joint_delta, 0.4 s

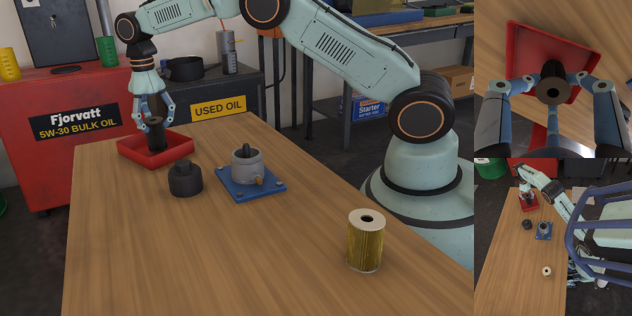R joints 47 40 56 8 76 -147, 428 -451 92, 0 0 -100, -15 99 0, 46, tips 0 -31 145, 27 16 145, -28 16 145. Torso joints 182. Base. Camera 575 506 427, -33 -83 -44, -91 41 -8

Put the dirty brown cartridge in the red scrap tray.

R498501522499472500485t500524490i471481483m530483484 B500500500
